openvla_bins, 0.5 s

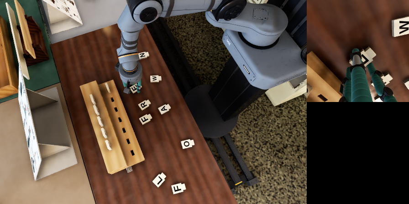R -102 -70 1091, -2 38 93, 83 -51 23, 42. Base. Camera 1013, 1 -37 -93

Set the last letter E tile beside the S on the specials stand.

117 127 105 102 75 157 72 128 128 128
